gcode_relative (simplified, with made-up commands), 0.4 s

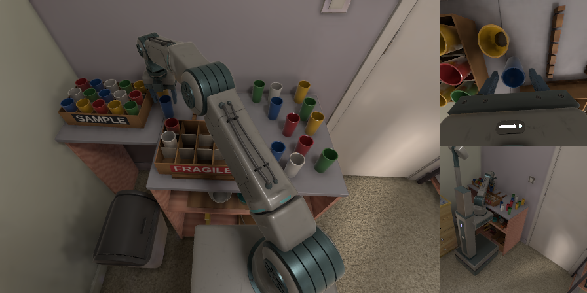R 654 370 88, 1 0 -100, -4 -100 0, 68. Base. Head 0 54. Camera -4 150 685, 58 0 -81, 0 -100 0

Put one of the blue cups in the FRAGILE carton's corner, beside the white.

G91 G1 X0.2 Y0.0 Z0.5 A0.0 B0.0 C0.0 S44.2
